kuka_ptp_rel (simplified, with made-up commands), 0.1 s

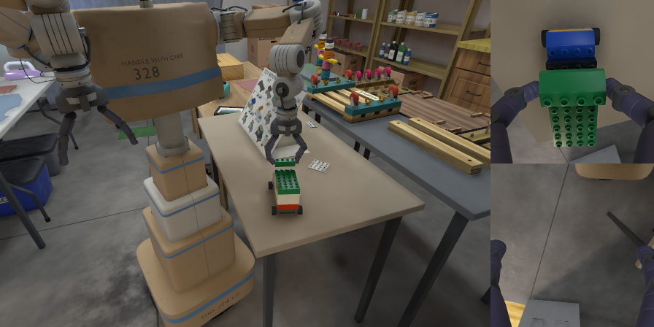R joints -42 143 58 126 -68 29 85, 319 -261 306, 0 0 -100, 0 100 0, 126, tips 0 -74 146, 0 74 147. L joints 100 24 -115 95 -68 6 36, 407 220 136, 0 1 -100, 56 83 1, 57, tips 0 37 145, 0 -36 146. Torso joints 530. Base. Camera 953 -291 604, -70 46 -54, 57 82 -3

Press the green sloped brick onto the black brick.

L: PTP_REL {A1 -0.56, A2 0.05, A3 -0.08, A4 -0.47, A5 0.47, A6 -0.12, A7 -0.42}
L: GRIP(42.0)
